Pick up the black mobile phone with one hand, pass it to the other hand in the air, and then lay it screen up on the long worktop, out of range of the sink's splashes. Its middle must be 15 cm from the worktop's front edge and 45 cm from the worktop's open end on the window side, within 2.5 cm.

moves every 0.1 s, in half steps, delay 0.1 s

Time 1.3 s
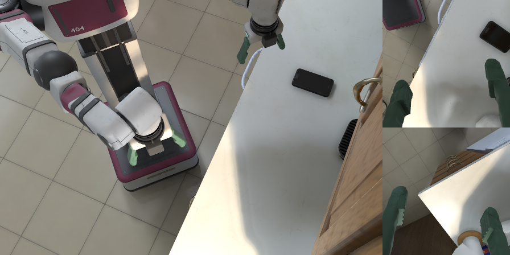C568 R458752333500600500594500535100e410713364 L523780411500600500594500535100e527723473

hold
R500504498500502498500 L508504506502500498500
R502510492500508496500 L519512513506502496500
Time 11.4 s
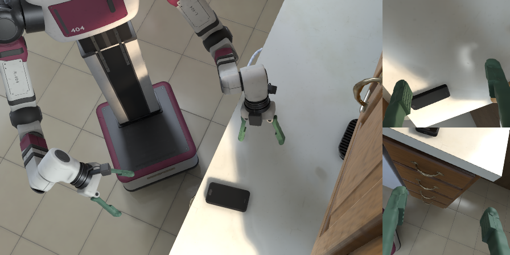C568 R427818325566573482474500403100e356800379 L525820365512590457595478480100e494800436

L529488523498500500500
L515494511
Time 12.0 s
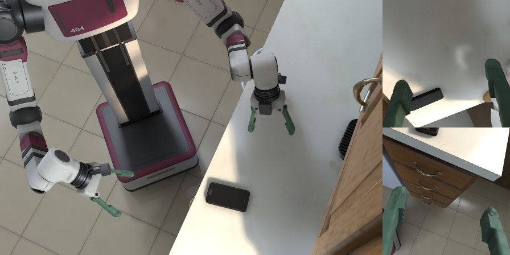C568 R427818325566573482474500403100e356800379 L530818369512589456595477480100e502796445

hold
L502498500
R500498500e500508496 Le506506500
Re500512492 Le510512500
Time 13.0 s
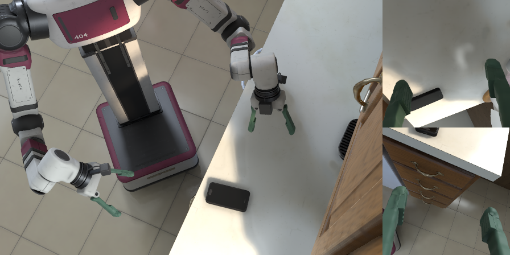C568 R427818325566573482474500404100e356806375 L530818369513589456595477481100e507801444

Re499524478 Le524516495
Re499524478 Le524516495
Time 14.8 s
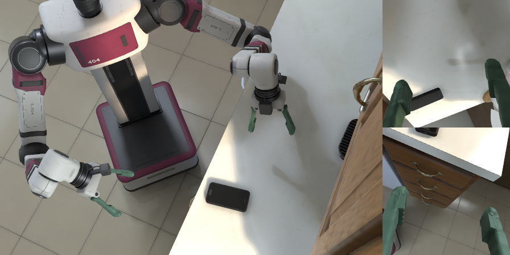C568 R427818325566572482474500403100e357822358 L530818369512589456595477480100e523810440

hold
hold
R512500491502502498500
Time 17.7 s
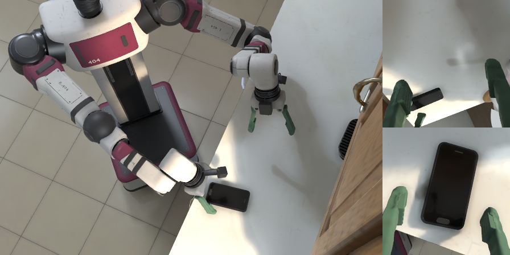C568 R490838330545588487473500404100e413792366 L530818369512589456595477480100e523811440

R500504500500500500500
hold
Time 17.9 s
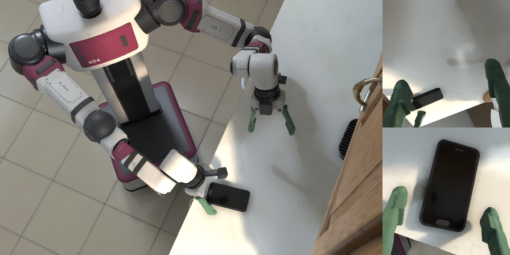C568 R491839330545588487473500404100e413792366 L530818369512589456595477480100e523811440

R500500500
hold
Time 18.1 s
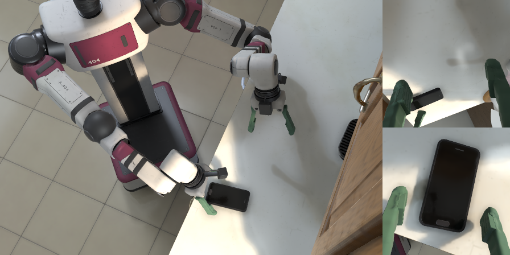C568 R491839330545588487473500404100e413792366 L530818369512589456595477480100e523811440

hold
R500500500500500500460
R500500500500500500460
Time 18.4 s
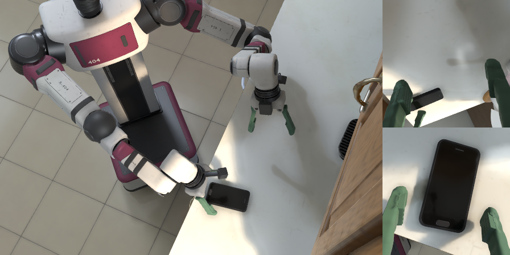C568 R491839330545588487473500404100e413792366 L530818369512589456595477480100e523811440

R500500500500500500460
hold
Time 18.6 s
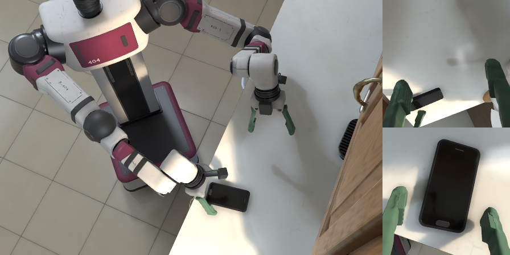C568 R491839330545588487473500404100e413792366 L530818369512589456595477480100e523811440

R498500500500500500460
R498498500500500500460
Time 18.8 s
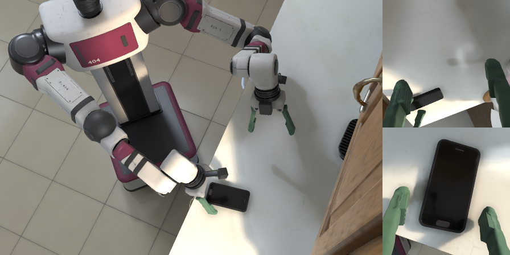C568 R491839330545588487473500404091e413791366 L530818369512589456595477480100e523811440

R500500500500500500460
R500500500500500500460
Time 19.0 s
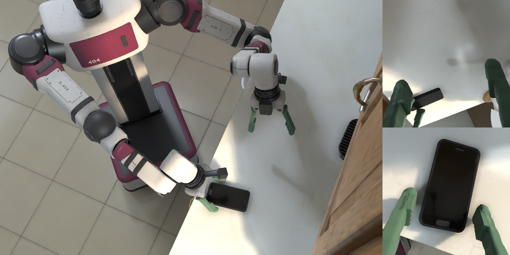C568 R491839330545588487473500404074e413792366 L530818369512589456595477480100e523811440

R500500502500500500460
R500500502500500500490
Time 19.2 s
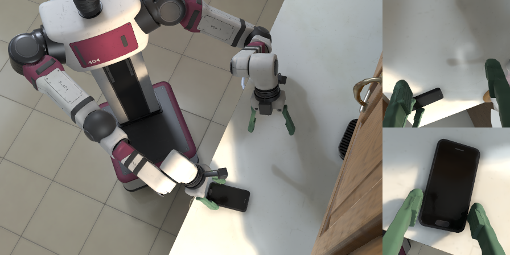C568 R491839330545588487473500404063e413792366 L530818369512589456595477480100e523811440

R500498500500500500490
R498490500500500500490 L498496498498502498500
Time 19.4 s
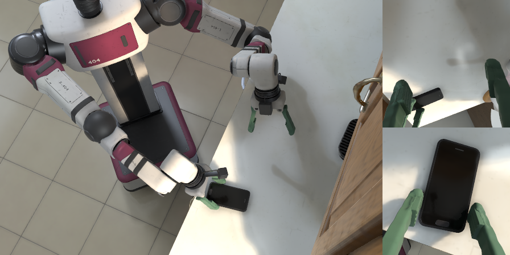C568 R491839330545588487473500404063e413792366 L530818369512589456595477480100e523811440

R496478502 L496492496498506496500
R496462502498496500500 L490488494498510496500
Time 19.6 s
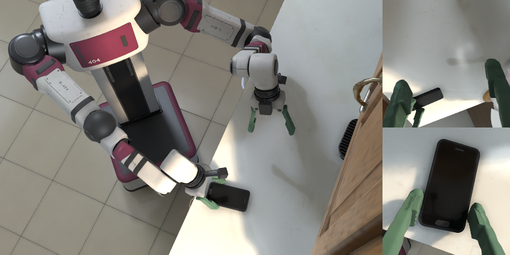C568 R491839330545588487473500404063e413792366 L530818369512588455595476480100e523811440

R498448504494490498500 L486482491496514494500
R502446506488482497500 L483476487494520492500
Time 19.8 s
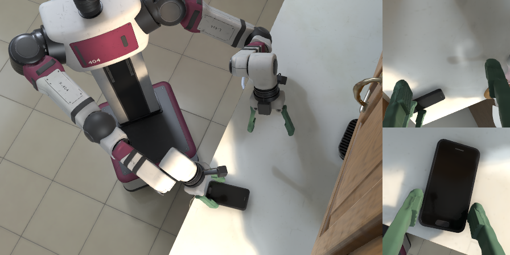C568 R490835330545588487474499403063e412792366 L529816368512588454594475477100e523810440

R506456506484474497500 L481474483492524490500
R510466506484470497500 L481476483492524490500
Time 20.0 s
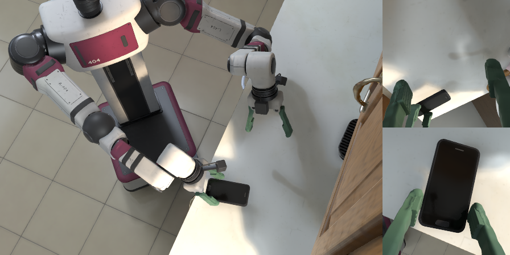C568 R490829331547587486481495402063e412793365 L527814367511586451591471470100e524809439

R512470505482470497500 L481476483494524490500
R514476505480470497500 L481478483494524490500
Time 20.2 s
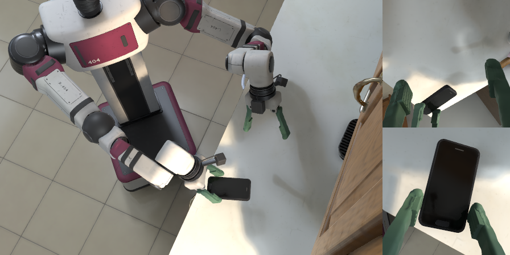C568 R492825331549586487492489401063e412792365 L525811365510584447587467463100e524809438

R516480507482468497500 L481480483494524490500
R518484507482470495500 L483482483494526490500
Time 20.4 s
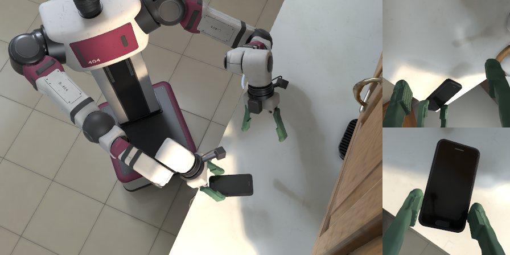C568 R493823332551585486501483401063e412792365 L524809363509583445583464458100e523808436

R518488505482470495500 L483484483494526490500
R520492507482470495500 L485488483496524492500
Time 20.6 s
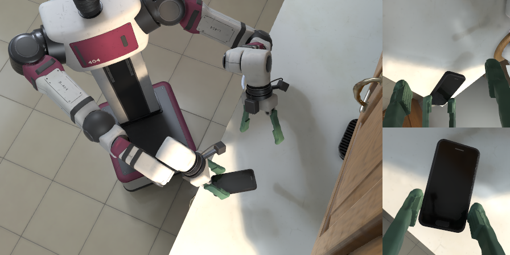C568 R495821332555583486515474405063e413791366 L522807361506581442575459449100e523808435

R520494507482470497500 L485490485496524492500
R520496507480470497500 L487496485496524492500
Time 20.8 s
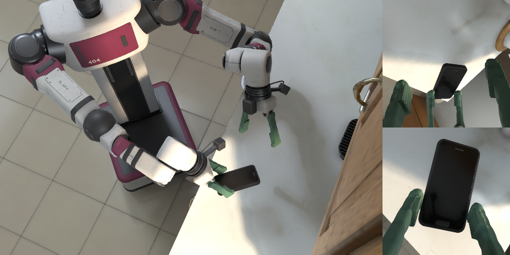C568 R497820333558581487526467409063e413790366 L520805359503580440569455443100e523808433

R518496507480470497500 L491500486498524494500
R516498507484472497500 L494502490498520494500
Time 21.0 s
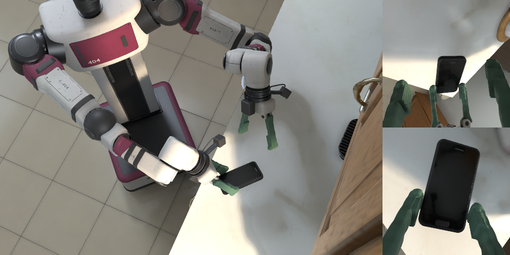C568 R500820334560579488536460415063e414789366 L519805357500579439562452438100e523808432

R514498505486476497500 L496504492498516496500
R510498504490484496500 L496504494500512498500
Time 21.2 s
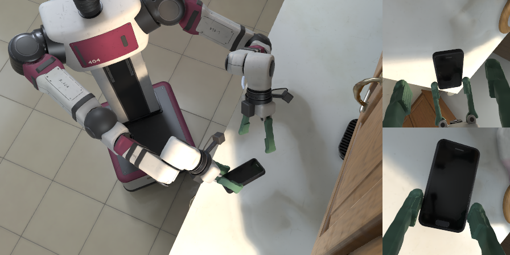C568 R502820335562578490545455423063e415788367 L518805356496579439555451433100e522808432

R506500504494490498500 L498502496500506498500
R504498502
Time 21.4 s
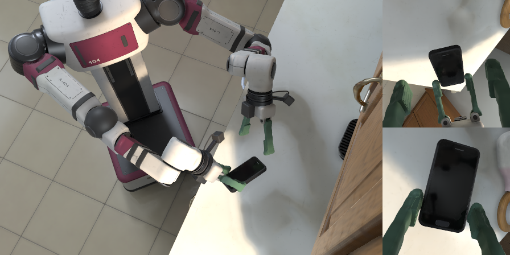C568 R503820335563577491549451428063e415787367 L518806355494579439552450430100e522808431

hold
L498500502500500500500
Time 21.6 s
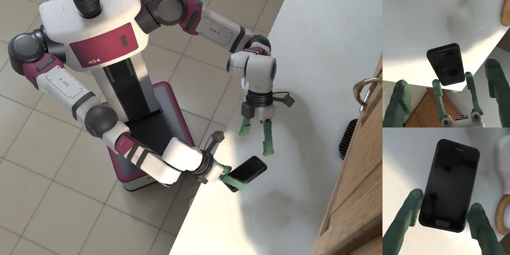C568 R504820335563577491551450430063e415786367 L518806355494579439551450430100e522808431

hold
hold
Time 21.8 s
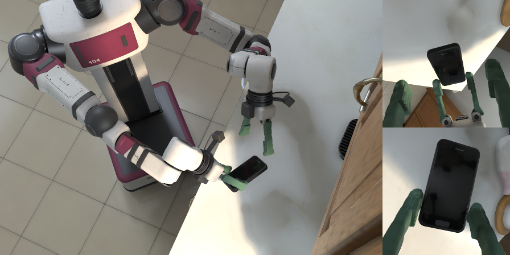C568 R504820335563577491551450430063e415786367 L517806355494579439551450430100e522808431

hold
L500510492
L497524480
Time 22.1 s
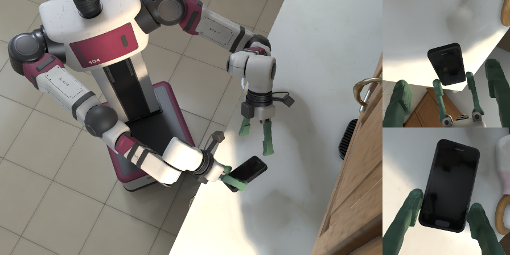C568 R504820335563577491550450430063e415786367 L517806355494579439551450430100e522808431

L496538468500502502500
L496548462500502502490
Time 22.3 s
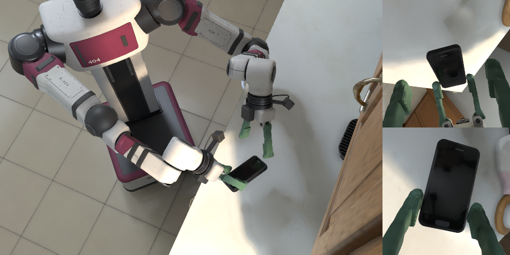C568 R504820335563577491550450430063e415786367 L517809353493579439551450430100e520811429

L494544466
L495534474500500498480
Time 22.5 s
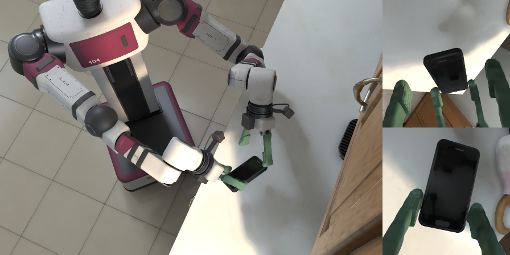C568 R504820335563577491550450430063e415786367 L517814349492579439550451429100e516815425

L497522484
L498514490500498500500
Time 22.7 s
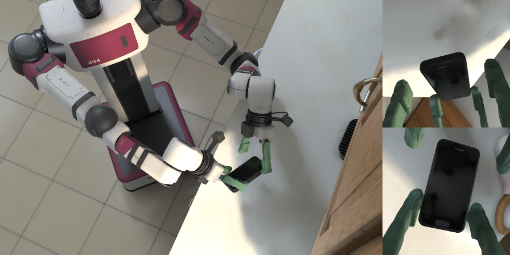C568 R504820335563577491550450429063e415786367 L517818345492579439550451429096e512818422

hold
hold
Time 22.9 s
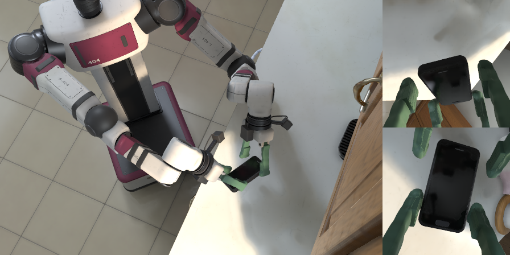C568 R504820335563577491550450430063e415786367 L516820344492579439550451429081e510819421

L500500500
L500500500500500500460
L500500500500500500460
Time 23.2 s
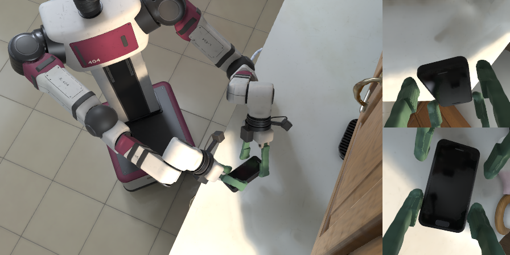C568 R504820335563577491550450430063e415786367 L516820344492579439551451429080e510820421

L500498502500500500460
hold
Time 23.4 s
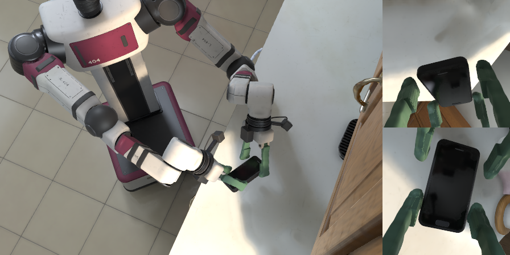C568 R504820335563577491550450430063e415786367 L517820344492579439551451429080e510820421

L498500500500500500460
L498500500500500500460
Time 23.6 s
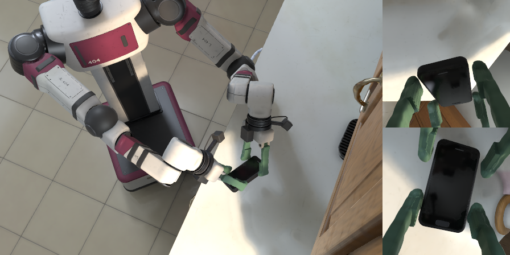C568 R504820335563577491550450430063e415786367 L517820344492579439551451429066e510819421

L498498500500500500460
L500498500500500500490
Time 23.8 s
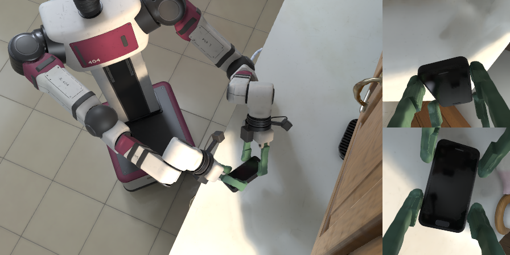C568 R504820335563577491550450430063e415786367 L516820344492579439551451429063e510820421

L500498500500500500490
L500500500500500500490
hold
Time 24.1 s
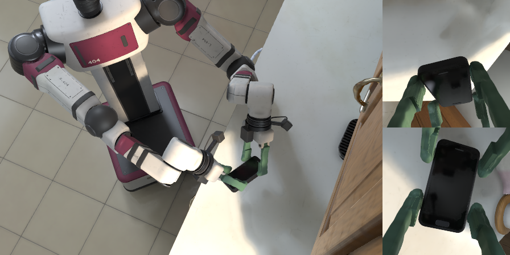C568 R504820335563577491550450429063e415786367 L517820344492579439551451429063e510819421

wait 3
R500500502500500500517
hold
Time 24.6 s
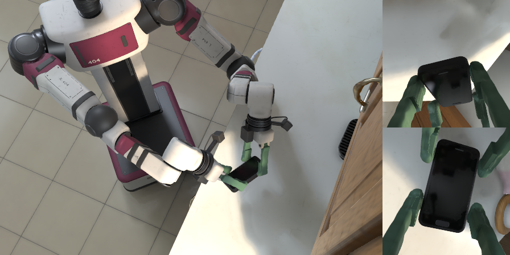C568 R504820335563577491550450429063e415786367 L517820344492579439551451429063e510820421

L498498500
hold
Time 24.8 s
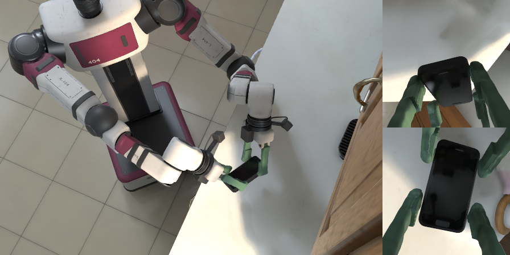C568 R504820335563577491550450429067e416786367 L517820344492579440551451429063e510820421

hold
hold
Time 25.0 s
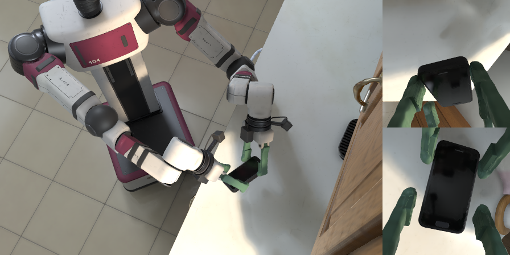C568 R504820335563577491550450429080e416786367 L516820344492579440551451429063e510820421

R496496500500500500520
R492492502
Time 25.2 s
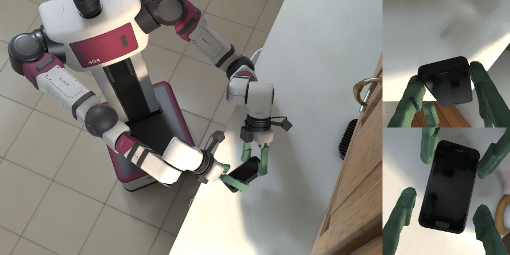C568 R504820335563577491550450429081e416786367 L516820344492579440551451429063e510820421

R484482503 L502498506
R472468501 L509498516
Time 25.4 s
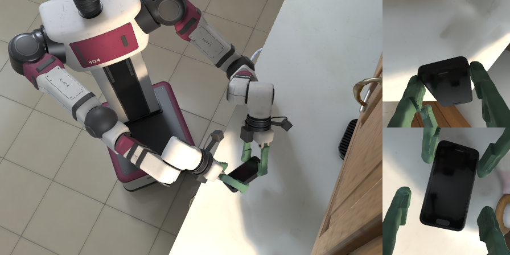C568 R503818336563577491550450429096e415787367 L516820344492579440551451429063e510820421

R460464496 L518500531500496502500
R451466488 L528500551504490506500
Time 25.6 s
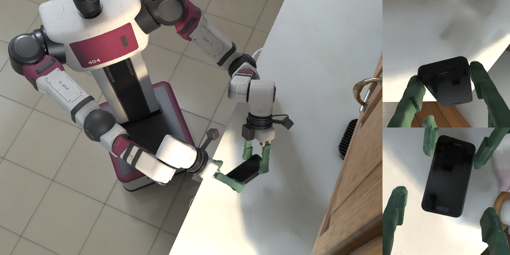C568 R500816335563577491550450429100e413790366 L517820345492579440551451429063e511819423

R459480482 L535502560509484512500
R477498481 L535504560511478515500
